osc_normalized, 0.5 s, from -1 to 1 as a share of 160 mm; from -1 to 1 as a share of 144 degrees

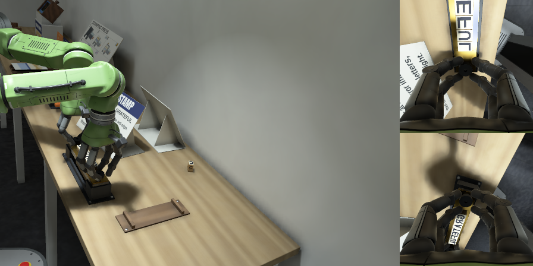R 412 -124 80, 0 0 -100, -76 -65 0, 16, tips 18 -16 147, 18 16 147, -18 16 146, -18 -16 146. L 332 61 71, 0 0 -100, -94 -35 0, 14, tips 18 17 146, 18 -14 146, -18 -14 146, -18 14 146. Base. Camera 442 -907 600, 25 87 -43, 97 -19 18

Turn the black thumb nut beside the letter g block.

[0.001, 0.001, -0.047, 0.000, 0.000, 0.000, 0.96, 0.000, 0.055, 0.000, 0.000, -0.043, 0.001, 0.000, -0.033, 0.000, 0.000, 0.042, -0.002, 0.000, -0.002, 0.072, 0.000, 0.001, 0.145, 0.68, 0.001, -0.009, 0.005, 0.000, 0.013, -0.003, 0.000, 0.010, 0.001, 0.000, -0.010, 0.001, 0.000, 0.000, 0.000]
